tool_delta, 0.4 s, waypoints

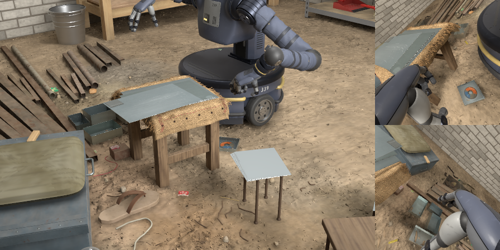R -210 565 2117, 0 100 0, -83 0 -56, 96, tips 15 -12 123, 21 106 124, 4 106 125, -13 107 122, -28 104 102. L 205 767 1780, 0 98 21, 99 4 -16, 36, tips 15 -12 115, 15 -82 115, 6 -44 74, -10 -40 66, -22 -39 60. Camera 1061, -1 45 89, 100 3 0

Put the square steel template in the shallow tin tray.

R500500500 L469480413510510450502t500501498i500499499m500500501r500500501l500500501
